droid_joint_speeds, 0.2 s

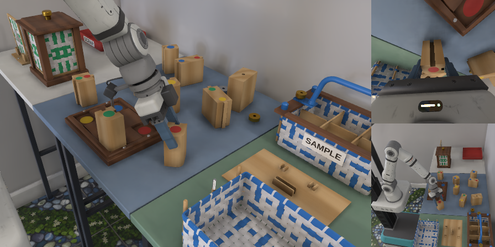R joints -2 16 130 -50 24 92, 509 -53 74, 30 -30 -91, 71 71 0, 53. Torso joints 421. Base. Camera 164 -538 517, 50 65 -57, 80 -60 2

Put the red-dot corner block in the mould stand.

[-0.12, -0.37, 0.01, 0.60, 0.10, -0.98, 0.60, 0.000, 0.000, 0.000, 0.00]
